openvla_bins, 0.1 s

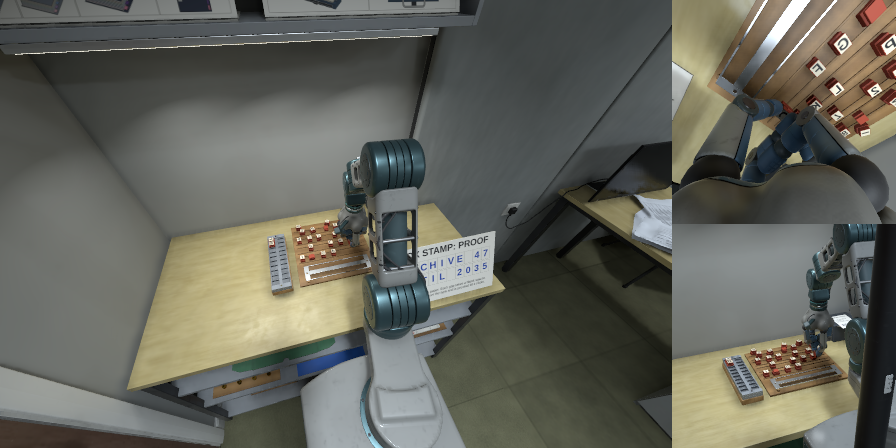R 59 59 899, 0 70 71, -20 -70 69, 13, tips 0 -16 158, -23 0 97, 0 16 159, 15 0 129. Base. Camera 752, 0 -70 -71

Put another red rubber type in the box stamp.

110 128 127 128 145 142 0 128 128 128 128 128 128 128 128 128 128 128 128 128 128 128
